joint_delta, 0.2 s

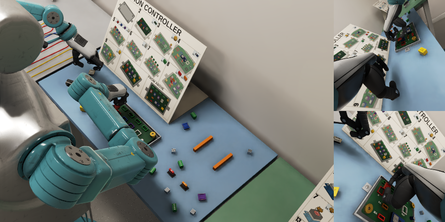R joints 46 -6 -83 88 1 -94 83, 393 111 850, 3 1 -100, 100 0 3, 4, tips 18 34 106, 18 60 108, 6 44 63. L joints 49 72 -71 103 99 -37 -46, 417 304 871, 2 -2 -100, -50 86 -3, 23, tips 17 -20 106, 17 -73 108, 6 -44 74. Torso joints 350. Base. Camera -58 -648 1917, 42 47 -78, 76 -65 1

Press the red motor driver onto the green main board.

R512502482493513510519496t501507496i501493497m500500500 L488456509400555488405501t500500500i500500500m500500500 B500500500
